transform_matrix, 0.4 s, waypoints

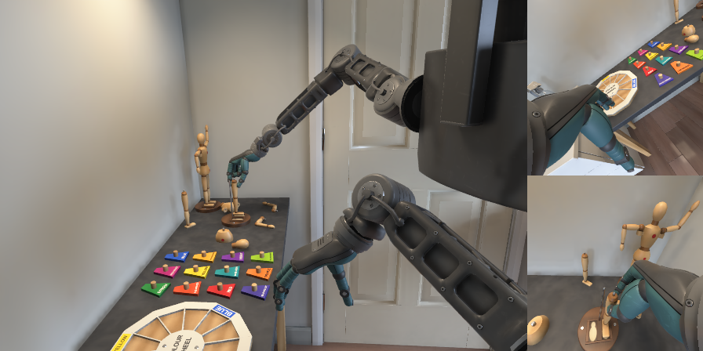R 385 -701 143, 32 23 -92, 67 -74 5, 7, tips 14 32 124, 16 63 125, 7 45 62, -10 43 56. L 389 0 136, 0 -2 -100, -90 43 -1, 96, tips 15 12 123, 21 -106 124, 4 -106 125, -13 -107 122. Camera 607 481 524, -26 -92 -28, -96 28 -5
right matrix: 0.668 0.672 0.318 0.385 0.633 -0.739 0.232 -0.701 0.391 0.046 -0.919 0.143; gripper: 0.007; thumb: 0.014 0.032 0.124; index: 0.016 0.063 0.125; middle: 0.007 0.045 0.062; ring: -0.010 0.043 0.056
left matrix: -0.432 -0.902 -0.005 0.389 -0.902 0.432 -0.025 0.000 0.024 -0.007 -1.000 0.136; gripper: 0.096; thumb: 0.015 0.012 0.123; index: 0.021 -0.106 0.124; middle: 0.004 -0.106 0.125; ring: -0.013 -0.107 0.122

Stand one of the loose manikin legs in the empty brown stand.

right matrix: 0.676 0.667 0.314 0.385 0.625 -0.744 0.234 -0.701 0.390 0.038 -0.920 0.137; gripper: 0.000; thumb: 0.016 0.042 0.122; index: 0.017 0.052 0.122; ring: -0.010 0.042 0.056
left matrix: -0.432 -0.902 -0.005 0.389 -0.902 0.432 -0.025 0.001 0.024 -0.007 -1.000 0.136
